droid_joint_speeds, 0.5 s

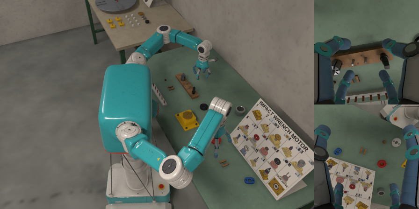R joints 103 78 -65 104 117 -108 -35, 397 -303 336, 0 0 -100, 0 100 0, 126, tips 0 -73 123, 72 0 123, 0 72 123, -72 0 123. L joints 66 76 -56 104 -87 93 8, 451 367 130, 0 0 -100, 82 -57 0, 66, tips 0 40 123, 40 0 123, 0 -40 123, -40 0 123. Torso joints 405. Base. Camera 159 -1005 1329, 0 68 -73, 100 -2 -2

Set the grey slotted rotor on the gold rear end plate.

[0.00, 0.00, 0.00, 0.00, 0.00, 0.00, 0.00, 0.00, 0.000, 0.000, 0.000, 0.000, 0.000, 0.000, 0.000, 0.000, 0.000, 0.000, 0.000, 0.000, 0.00, 0.00, 0.00, 0.00, 0.00, 0.00, 0.00, 0.47, 0.000, 0.000, 0.000, 0.000, 0.000, 0.000, 0.000, 0.000, 0.000, 0.000, 0.000, 0.000, 0.000, -0.022, -0.018, 0.400]
